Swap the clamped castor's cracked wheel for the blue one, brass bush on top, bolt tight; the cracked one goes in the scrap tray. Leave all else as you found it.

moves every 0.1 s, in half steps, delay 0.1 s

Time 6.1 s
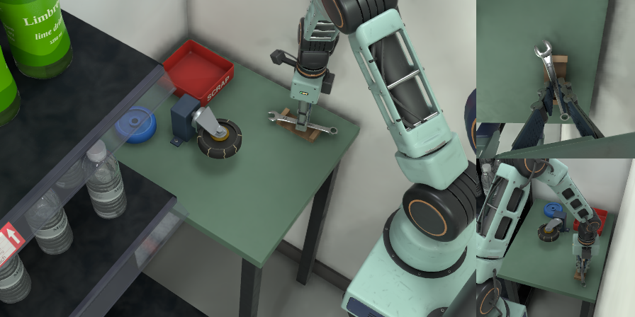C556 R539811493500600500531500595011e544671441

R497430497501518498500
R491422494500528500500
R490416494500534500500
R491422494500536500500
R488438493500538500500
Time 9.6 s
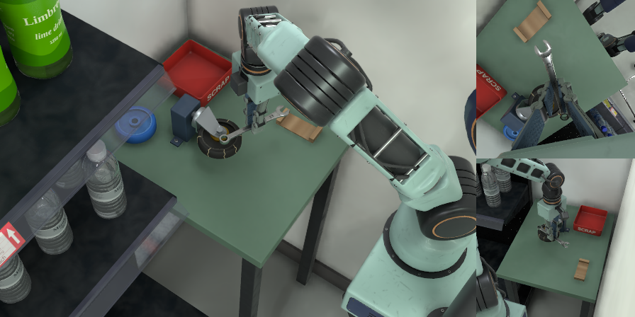C556 R509785469500600500545500411011e524669396

hold
hold
hold
R498502516
R495504535
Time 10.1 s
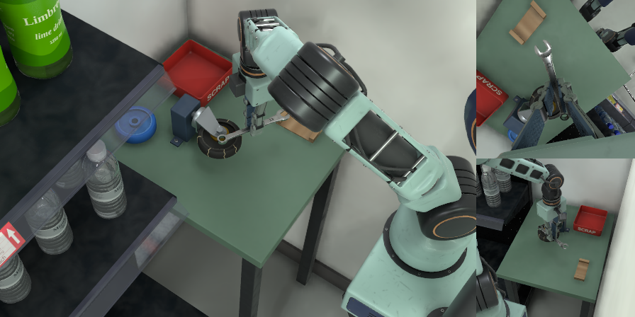C556 R509786470500600500543500410011e523670397

R494508541
R495506539
R496508526
R497510514
hold
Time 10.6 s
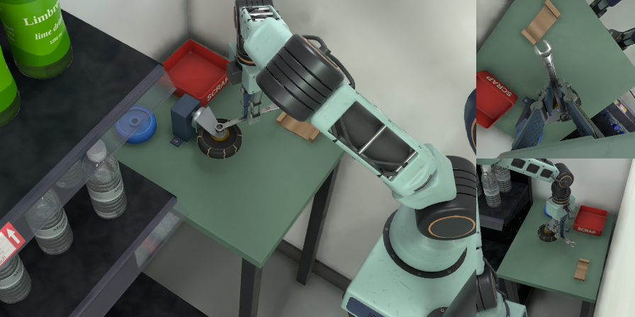C556 R508788478501600500543500410011e519674404

hold
hold
R500500500
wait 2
R500502500
hold
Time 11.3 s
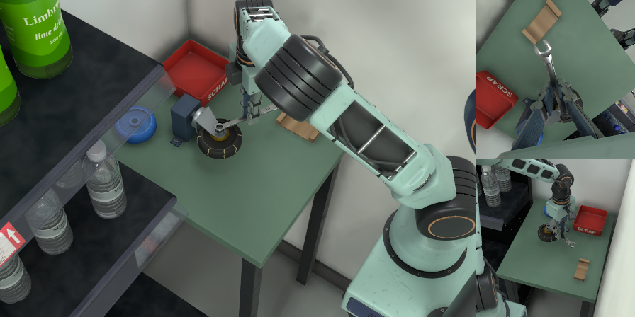C556 R508789479500600500543500410011e519674404

hold
R502502501
R502504501
R500506500
R500504500
R500504500
